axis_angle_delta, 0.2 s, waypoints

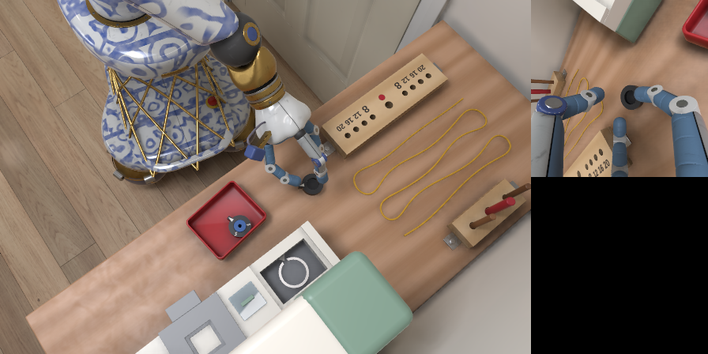R 562 186 47, 69 24 -69, -65 -22 -73, 43, tips 0 -30 147, 26 14 147, -25 15 146. Base. Camera 754 21 747, -29 12 -95, 38 92 0

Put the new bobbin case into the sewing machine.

position: -0.1 -0.3 0.0; rotation: 0.00 0.00 1.00 9.0; gripper: 4.3; thumb: 0.0 0.0 0.0; index: 0.0 0.0 0.0; middle: 0.0 0.0 0.0
base: 0.0 0.0 0.0
